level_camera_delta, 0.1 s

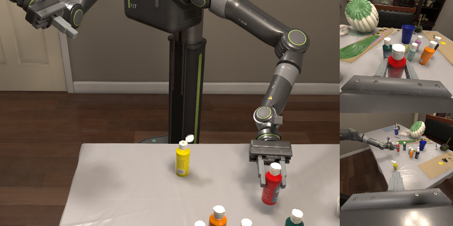R -271 406 1051, 79 50 -36, -42 0 -91, 0. L 283 704 768, -7 34 -94, -100 1 7, 42. Camera 1575, 1 54 84, 100 -1 0

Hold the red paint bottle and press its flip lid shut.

R500500500 L499533501500500500490
